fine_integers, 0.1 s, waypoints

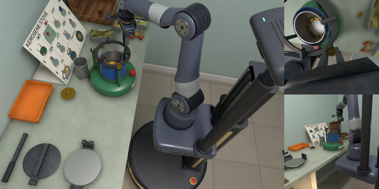R 386 -272 233, 0 0 -100, 47 -88 0, 25. Base. Camera 266 554 1035, 0 -54 -84, -99 -13 9
38640,-27154,23294,-30464,-7621,5,2454,0,0,0

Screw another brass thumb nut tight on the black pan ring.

38646,-27223,23335,-30722,6769,-33,2159,1,-69,0
